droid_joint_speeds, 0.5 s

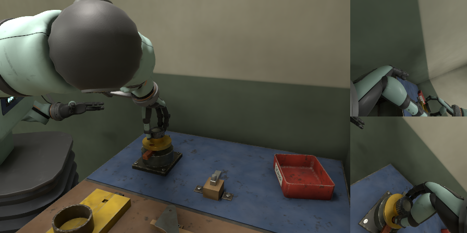R joints 97 56 -90 125 75 -55 68, 420 -31 97, -1 -1 -100, 64 77 -2, 47, tips 13 10 105, 20 69 105, 5 69 105. L joints -58 8 -1 141 -54 39 158, 220 210 104, 55 -78 31, -83 -49 24, 81, tips 13 10 103, 18 -89 104, 3 -90 105. Torso joints 234. Camera 361 -676 394, 16 92 -37, 98 -18 -3

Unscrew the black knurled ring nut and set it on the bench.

[0.10, -0.21, -0.04, 0.09, 0.01, -0.80, 1.37, 0.73, -0.002, 0.015, -0.002, 0.001, -0.011, -0.002, 0.000, -0.013, -0.002, 0.00, 0.00, 0.00, 0.00, 0.00, 0.00, 0.00, 0.00, 0.000, 0.000, 0.000, 0.000, 0.000, 0.000, 0.000, 0.000, 0.000, 0.000]
